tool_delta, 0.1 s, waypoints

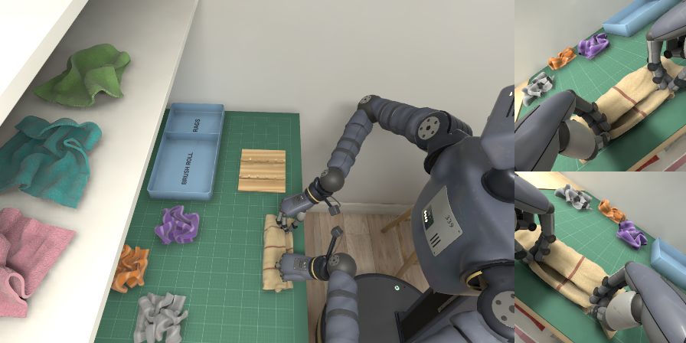R 104 1037 602, -11 97 -19, -98 -14 -13, 0, tips 15 39 124, 23 52 125, 6 53 124, -10 41 60, -22 40 55. L 98 1038 465, -10 98 20, 97 14 -21, 0, tips 16 -40 123, 24 -55 124, 6 -55 124, -10 -41 59, -22 -41 54. Base. Camera 1840, 0 78 63, 100 0 0

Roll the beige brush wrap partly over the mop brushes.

R500500498499500500500t500500500i500500500m500499501r500500503l500500501 L500500498501500500500t500500500i500499500m500500500r500500500l501501500 B500500499
